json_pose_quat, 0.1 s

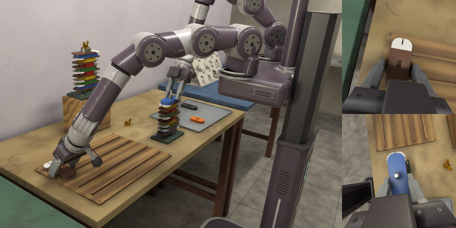R 354 107 961, -1 50 -87, 100 1 -1, 41. L 457 601 808, 53 0 -85, -1 -100 0, 65. Base. Camera -276 1169 1347, 48 -80 -35, -84 -53 7
{"right": {"position": [0.354, 0.107, 0.961], "rotation": [0.185, -0.681, -0.685, -0.178], "gripper": 0.041}, "left": {"position": [0.457, 0.601, 0.808], "rotation": [0.001, 0.960, -0.003, 0.278], "gripper": 0.065}, "base": [0.000, 0.000, 0.000]}

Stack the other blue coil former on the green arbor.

{"right": {"rotation": [0.185, -0.682, -0.685, -0.177], "gripper": 0.057}, "left": {"position": [0.456, 0.601, 0.809], "gripper": 0.025}}
